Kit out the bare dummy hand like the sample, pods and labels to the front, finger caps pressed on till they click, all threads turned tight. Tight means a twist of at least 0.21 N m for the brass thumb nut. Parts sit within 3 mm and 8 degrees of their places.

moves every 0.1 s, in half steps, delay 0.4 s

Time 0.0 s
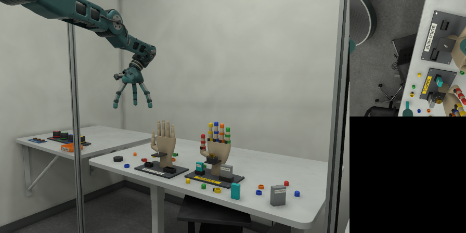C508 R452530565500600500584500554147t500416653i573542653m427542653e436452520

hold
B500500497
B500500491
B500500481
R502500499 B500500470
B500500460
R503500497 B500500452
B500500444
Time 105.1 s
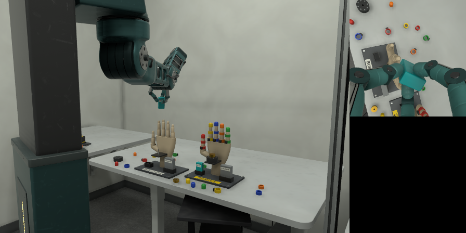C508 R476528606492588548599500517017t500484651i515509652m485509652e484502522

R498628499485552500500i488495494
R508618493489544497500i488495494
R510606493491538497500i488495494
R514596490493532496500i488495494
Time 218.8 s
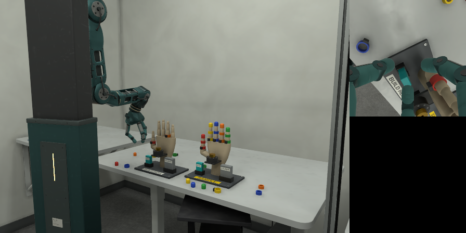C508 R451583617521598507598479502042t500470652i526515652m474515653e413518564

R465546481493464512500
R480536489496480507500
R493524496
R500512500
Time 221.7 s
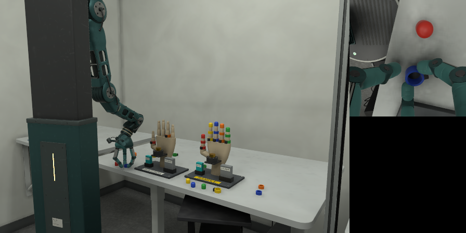C508 R433612607500600500578500562025t500481650i520512652m482511651e417517572

R506470513506492500500
R513464529514482498500
R524458551524466495500
R531454568532452495500
R533448576536442493500
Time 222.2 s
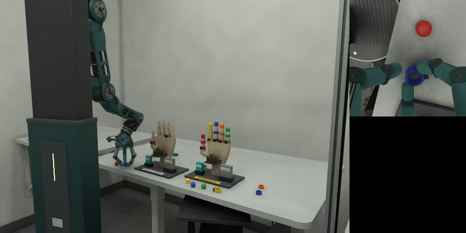C508 R433610607500600500577500563025t500482650i520512652m482511651e417517571

R533444574535438492500
R532438565533434490500
R532434557530432489500
R530432545528432488500
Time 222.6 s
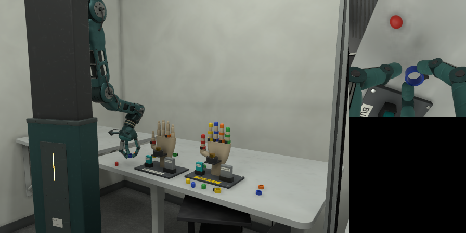C508 R438600619500598519558485580025t500482650i520512652m482511651e416518570

R529430535525430486500
R530430522520430484500
R533430511516430483500
R535430500511430480500
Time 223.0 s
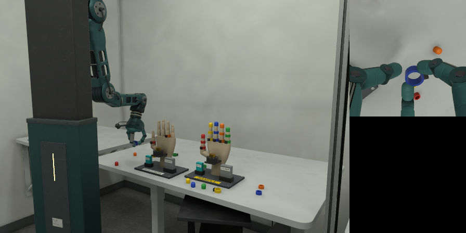C508 R444587633492592539515463591025t500482650i520512652m482511651e417517571

R539432490508430477500
R542436479503428474500
R547440469498430473500
R554444459494432473500
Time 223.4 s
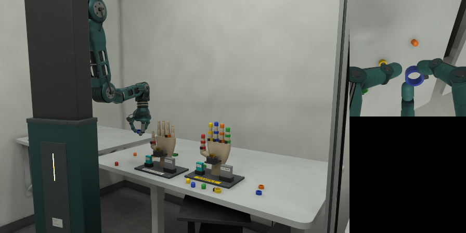C508 R451573637481588544466452581025t500482650i520512652m482511651e418517571

R560446451489432472500
R568448440484434469500
R574452432480436468500
R572458428476444470500
